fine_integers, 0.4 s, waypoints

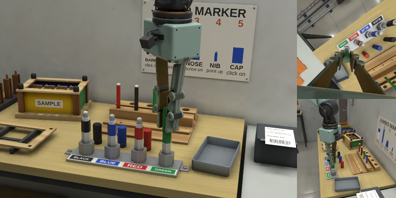R 751 -416 129, 0 0 -100, 67 74 0, 23. Camera -163 -594 508, 92 23 -33, 25 -97 2
75102,-41569,12873,-11346,-29267,8,2313

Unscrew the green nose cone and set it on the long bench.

75094,-41572,12858,-11461,-29213,11,3343
